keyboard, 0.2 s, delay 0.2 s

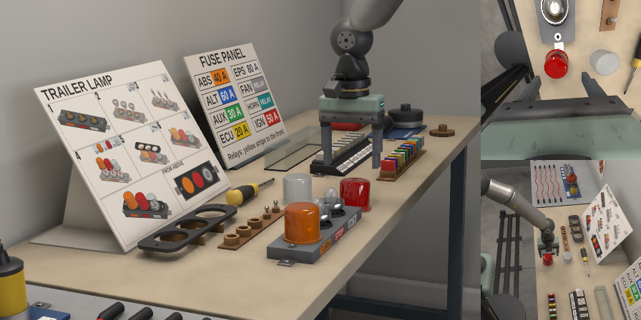R 194 335 1394, 0 100 0, -90 0 43, 82. Camera 425, -1 23 97, 100 4 0

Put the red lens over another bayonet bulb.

> d1 f17 s8 x13
